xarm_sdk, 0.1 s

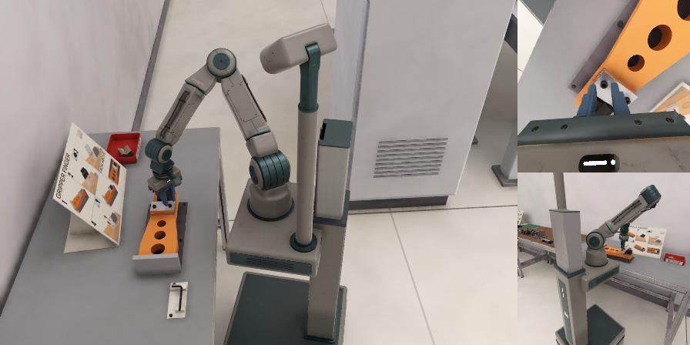R 420 43 118, 1 0 -100, 54 84 0, 22. Base. Camera -200 1219 1356, 18 -73 -66, -98 -21 -4
arm.set_servo_cartesian([419.7, 43.4, 117.6, 179.9, 0.3, 147.5])
arm.set_gripper_position(173)
base.move(0.0, 0.0, 0.0)

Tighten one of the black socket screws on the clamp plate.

arm.set_servo_cartesian([419.7, 43.4, 104.5, 179.9, 0.2, 147.4])
